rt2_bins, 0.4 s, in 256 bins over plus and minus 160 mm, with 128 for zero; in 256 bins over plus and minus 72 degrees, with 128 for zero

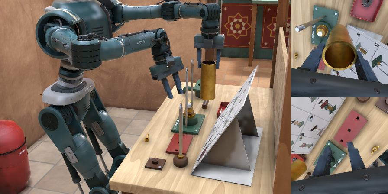R 471 -182 207, 31 1 -95, -67 -71 -22, 32. L 562 19 257, 0 1 -100, 100 0 0, 60. Base. Camera 744 -1390 681, -28 89 -37, 96 29 -3

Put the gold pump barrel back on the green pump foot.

0 154 54 156 133 152 72 181 81 111 121 128 128 128 143 128 128 128
